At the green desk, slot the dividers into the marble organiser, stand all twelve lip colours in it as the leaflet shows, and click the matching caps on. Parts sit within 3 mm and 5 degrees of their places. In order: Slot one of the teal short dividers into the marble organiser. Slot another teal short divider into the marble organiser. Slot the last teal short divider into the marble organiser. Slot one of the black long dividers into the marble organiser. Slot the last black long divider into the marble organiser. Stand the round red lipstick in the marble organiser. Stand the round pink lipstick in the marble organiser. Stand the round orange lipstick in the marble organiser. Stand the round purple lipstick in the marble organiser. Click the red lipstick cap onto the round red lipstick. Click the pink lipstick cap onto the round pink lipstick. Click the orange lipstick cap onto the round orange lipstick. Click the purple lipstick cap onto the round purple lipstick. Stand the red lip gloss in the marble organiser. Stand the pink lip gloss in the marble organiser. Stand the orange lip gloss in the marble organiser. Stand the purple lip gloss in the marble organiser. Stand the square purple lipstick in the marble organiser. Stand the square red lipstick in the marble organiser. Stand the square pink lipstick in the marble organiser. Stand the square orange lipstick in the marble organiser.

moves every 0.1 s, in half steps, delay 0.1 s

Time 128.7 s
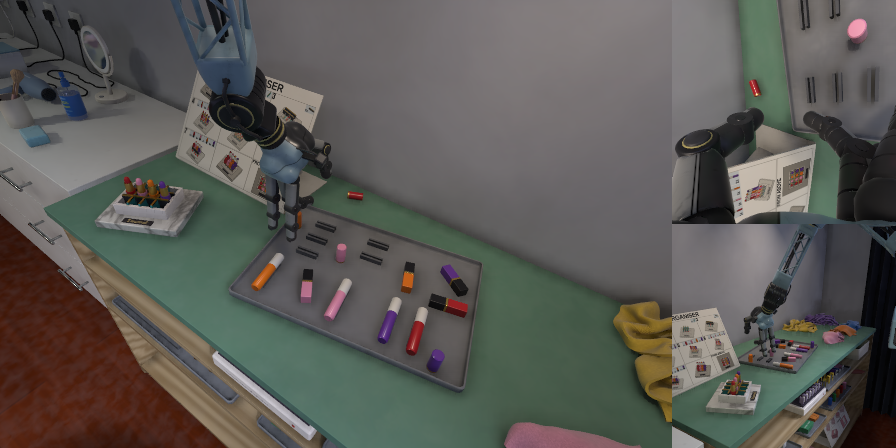C540 R498607412543583536446555436048t500463676i530625657m500534679r470623659e455448333

R529500509504516517500e481502518
R515498506502510511500e481500518
R516502502502510507500
R516504500501510506500
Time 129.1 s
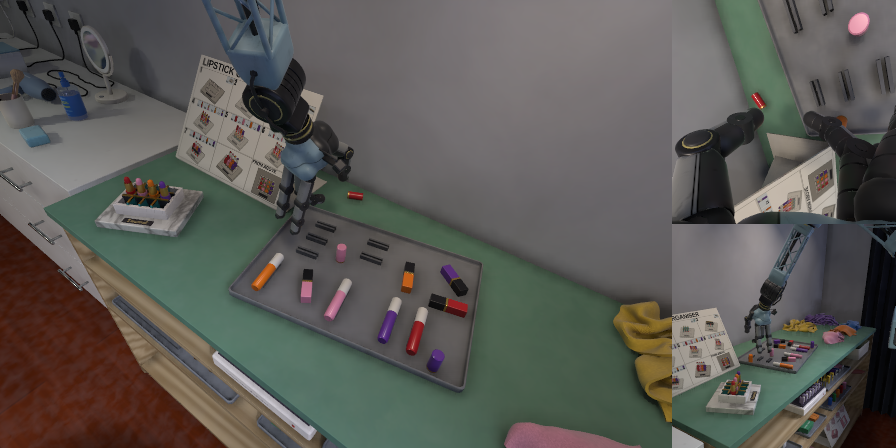C540 R505607413536587534431549447048t500463676i530625657m500534679r470623659e452448335

R516502502500510508500e469504527
R515500508502510507500e486506517
R517502504502510507500e523510491
R519502505502510509500e553512468
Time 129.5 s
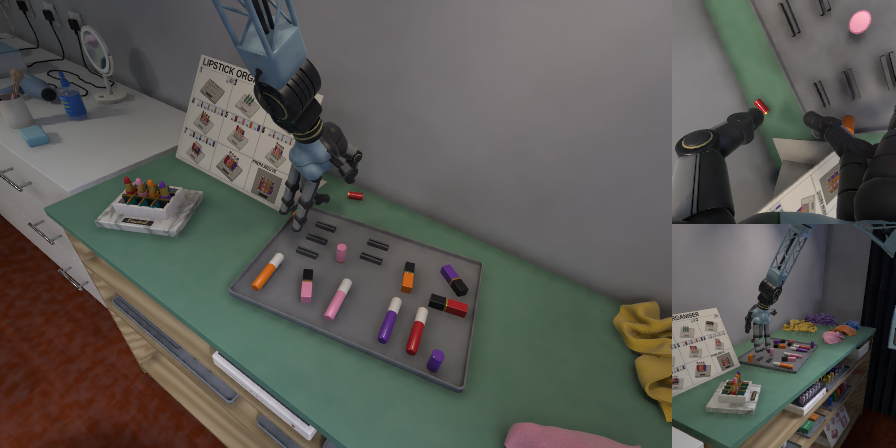C540 R508608414534588532425546453048t500463676i530625657m500534679r470623659e449450340

R524504504501514513500e574520452
R527504509502518515500
R531506510502520515500e568532459
R531506510502520515500e555532468
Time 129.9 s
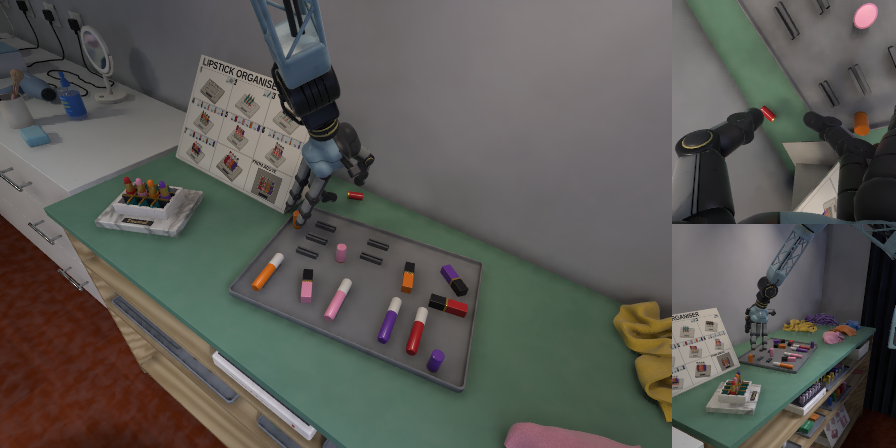C540 R514609416529591530416539463048t500463676i530625657m500534679r470623659e463454331

R539510516503524519500e563546468
R556514522504536528500
R569520531503544532500
R568526541501544531500
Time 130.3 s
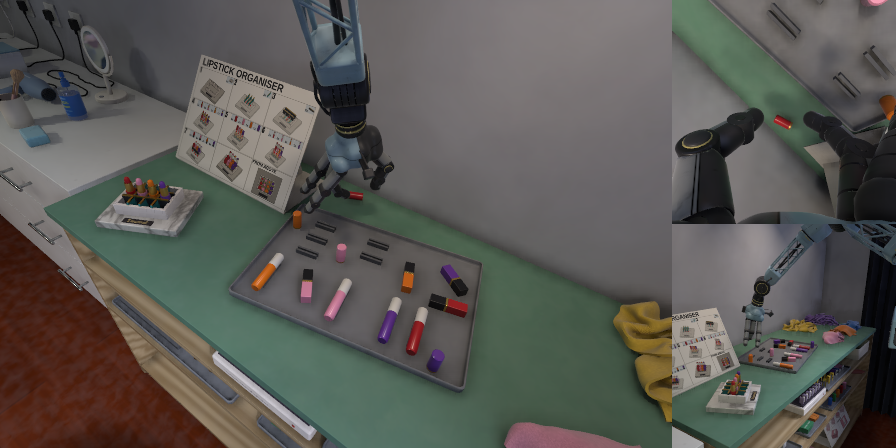C540 R524611420520595525404524485048t500463676i530625657m500534679r470623659e477465324

R551532554499542529500
R527540566498540524500
R505542573497536520500
R474538572497524512500e490586551
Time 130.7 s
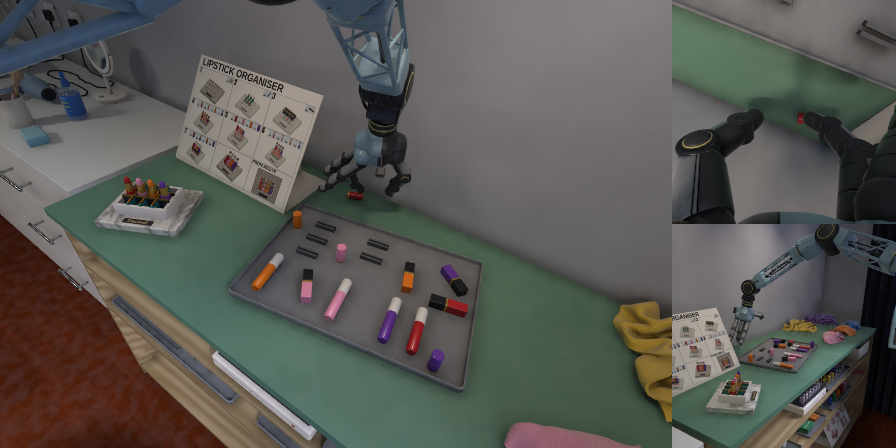C540 R533619432506598520401503516048t500463676i530625657m500534679r470623659e486488327

R453532565499512506500e485560537
R456522545e485532529
R467512527
R483504510
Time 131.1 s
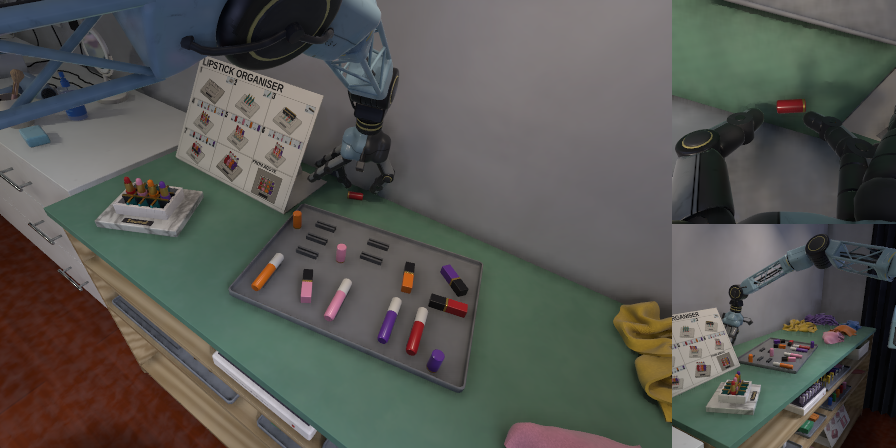C540 R525625444503598518403498525048t500463676i530625657m500534679r470623659e483503337

R495500503
hold
hold
R500500500500502500500
R500504502
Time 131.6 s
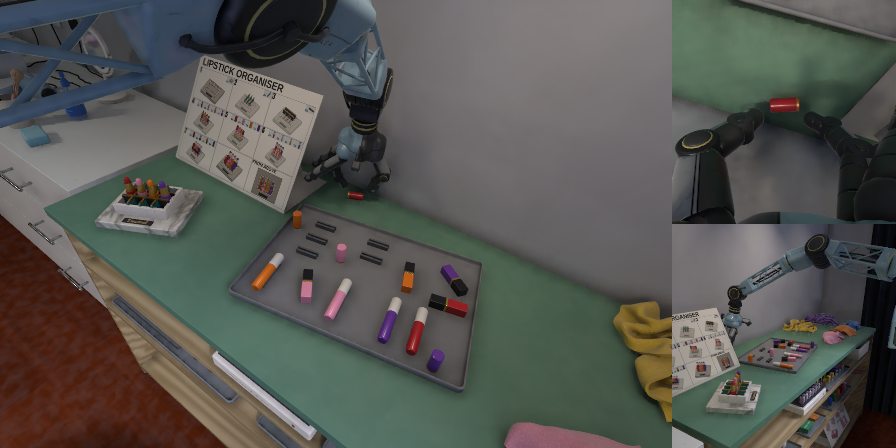C540 R523626445503598518403499525048t500463676i530625657m500534679r470623659e483503338

R499508504500504500500
R499510504500504500500
R501510504500504500500
R501510502
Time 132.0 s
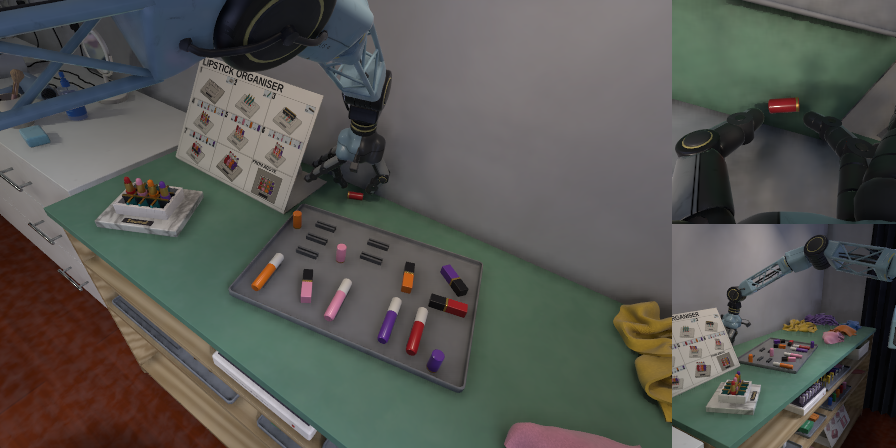C540 R523627446504598518404499527048t500463676i530625657m500534679r470623659e482504339

R500510502500502500500
R500510502
R500512502
R500512500
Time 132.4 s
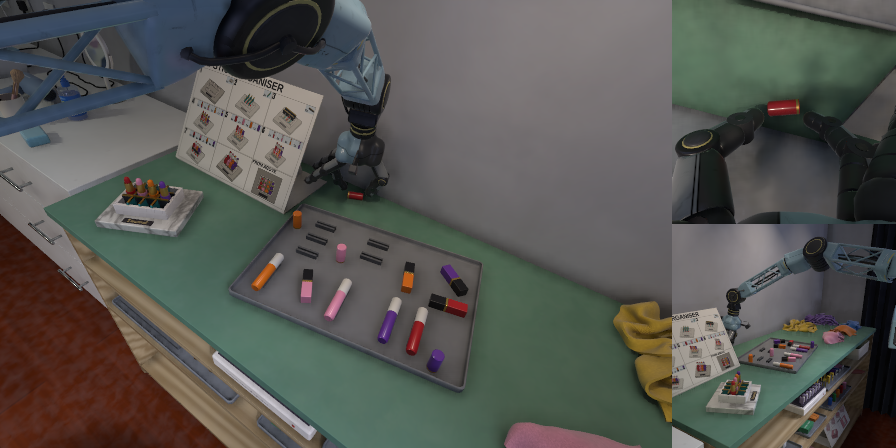C540 R523629446504598518404498529048t500463676i530625657m500534679r470623659e482507340

R500512500
R500510500
R500510500
R500510500
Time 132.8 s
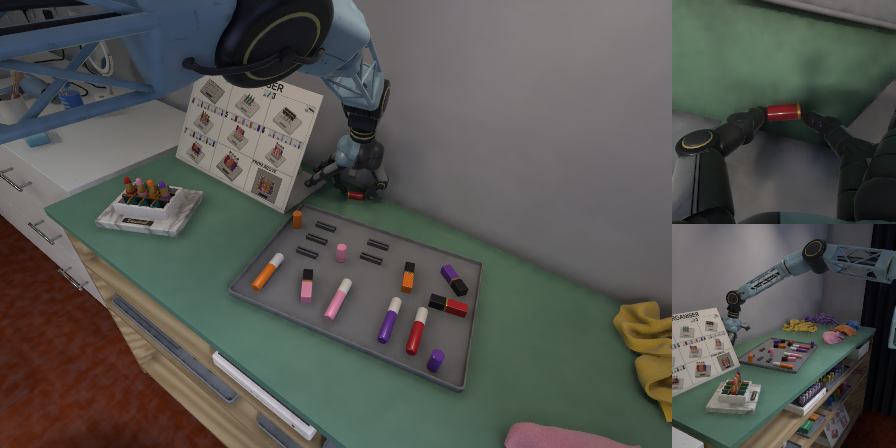C540 R523632446504598518404498529048t500463676i530625657m500534679r470623659e482509340

R500510500
R500510500
R500500500
hold
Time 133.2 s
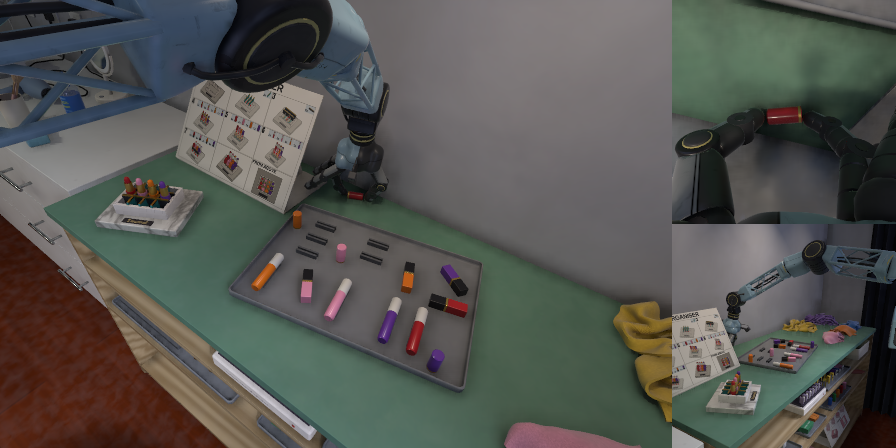C540 R523633446504598518404499529048t500463675i530625657m500534678r470623659e481510341

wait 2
Rt500500501
hold
Rt500502501m500496500r500502498
Rt500505500m500494500
